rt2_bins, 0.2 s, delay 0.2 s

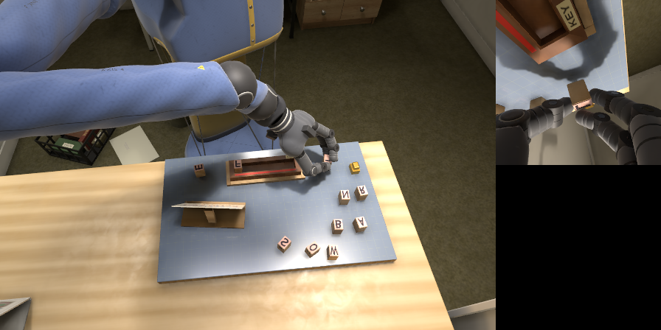R 637 22 882, 38 54 -75, -63 75 22, 9, tips 0 -17 174, 15 23 178, -15 7 173. Camera 944 -335 1572, -48 21 -85, 46 89 -4

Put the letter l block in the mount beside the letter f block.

0 127 118 135 79 97 174 255 128 125 129 128 130 129 128 129 128
